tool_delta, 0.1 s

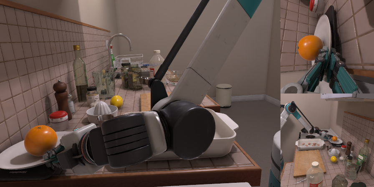R -216 254 430, -73 41 54, 33 91 -24, 5. Camera 291, -2 25 97, 100 7 0

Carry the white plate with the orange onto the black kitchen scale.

R501497498500500501511
